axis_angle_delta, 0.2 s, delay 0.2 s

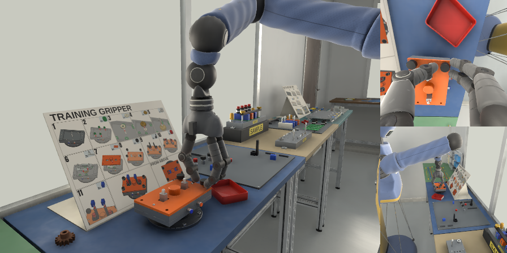R 545 107 83, -3 0 -100, -100 -1 3, 25, tips 0 -24 177, 15 23 178, -15 23 178. Base. Camera 185 646 342, 59 -79 -19, -80 -60 -1

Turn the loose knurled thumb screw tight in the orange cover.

position: -0.2 0.2 0.1; rotation: -0.01 0.00 1.00 45.4; gripper: 2.6; thumb: 0.0 0.1 0.0; index: 0.0 0.0 0.0; middle: 0.0 0.0 0.0
base: 0.0 0.0 0.0
